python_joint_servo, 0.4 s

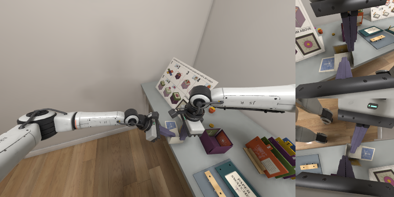R joints 100 33 -112 107 -86 72 -28, 419 -128 847, -2 0 -100, 99 17 -2, 0. L joints 63 31 -90 99 -98 30 -21, 443 -86 815, 12 -78 -62, -99 -16 0, 0. Torso joints 337. Base. Camera 154 11 1315, 75 10 -65, 13 -99 0
right.servo_j([1.737, 0.574, -1.955, 1.872, -1.503, 1.255, -0.482])
right.gripper.move(0.000)
left.servo_j([1.095, 0.548, -1.574, 1.734, -1.715, 0.515, -0.375])
left.gripper.move(0.000)
torso.move(0.337)
base.move(0.000, 0.000, 0.000)

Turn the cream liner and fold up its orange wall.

right.servo_j([1.738, 0.574, -1.955, 1.875, -1.503, 1.255, -0.480])
right.gripper.move(0.018)
left.servo_j([1.081, 0.487, -1.574, 1.653, -1.699, 0.505, -0.410])
